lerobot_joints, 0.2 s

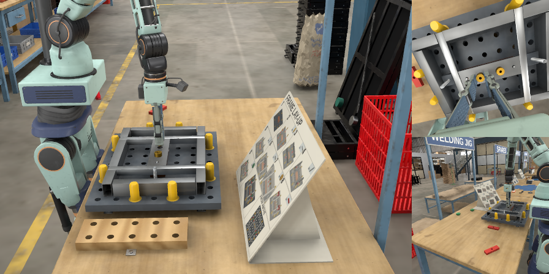R joints 15 30 -23 130 28 25 -62, 325 -215 937, 0 0 -100, 0 -100 0, 22. Torso joints 450. Base. Camera 465 -1492 1523, 0 91 -42, 100 -1 -2
{"j1.pos": 15.5, "j2.pos": 30.0, "j3.pos": -23.4, "j4.pos": 129.6, "j5.pos": 28.2, "j6.pos": 25.1, "j7.pos": -61.9, "grip.pos": 16, "t1.pos": 449.9, "forward.pos": 0.0, "left.pos": 0.0, "turn_left.pos": 0.0}

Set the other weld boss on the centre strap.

{"j1.pos": 16.0, "j2.pos": 30.4, "j3.pos": -22.9, "j4.pos": 129.6, "j5.pos": 28.6, "j6.pos": 24.6, "j7.pos": -62.3, "grip.pos": 8, "t1.pos": 449.9, "forward.pos": -0.1, "left.pos": -0.2, "turn_left.pos": 0.0}
